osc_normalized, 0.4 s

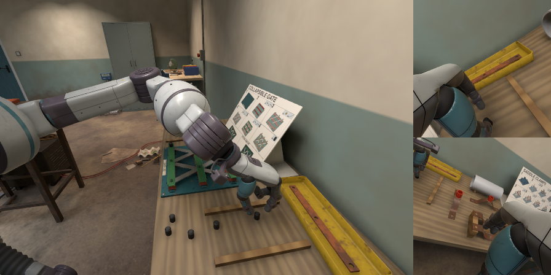R 629 -171 172, 0 0 -100, 100 0 0, 119, tips 21 -14 152, 30 130 154, 6 130 155. L 895 183 39, 7 2 -100, -94 -33 -7, 14, tips 22 -34 153, 23 -82 155, 9 -55 93. Camera 826 -196 424, -16 89 -43, 99 17 -2

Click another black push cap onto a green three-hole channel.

[0.001, -0.001, 0.000, 0.000, 0.000, 0.000, -1.00, 0.000, 0.000, 0.000, 0.000, 0.000, 0.000, 0.000, 0.000, 0.000, -0.015, 0.025, -0.096, 0.015, 0.015, -0.001, 0.77, 0.000, 0.000, 0.000, 0.000, 0.000, 0.000, 0.000, 0.000, 0.000]
